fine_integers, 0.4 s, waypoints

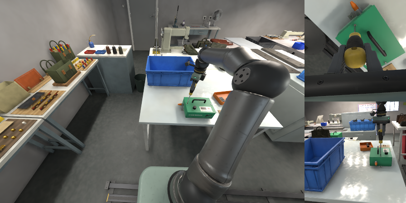R 587 -124 257, 0 0 -100, 81 -58 0, 31. Base. Camera 13 152 703, 69 2 -72, 2 -100 0
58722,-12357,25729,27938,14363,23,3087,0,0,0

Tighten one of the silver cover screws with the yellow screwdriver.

58887,-12305,25684,18070,25705,19,2149,1,-11,0
